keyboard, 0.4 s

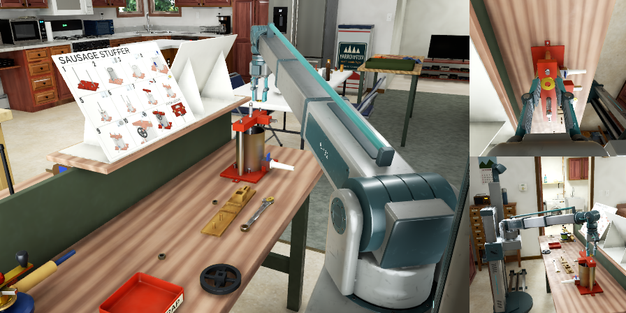R 94 333 1460, -1 100 -1, 90 0 -44, 27. Base. Camera 603, 0 37 93, 100 0 0

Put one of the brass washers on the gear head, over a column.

> d1 f10 w1 x5
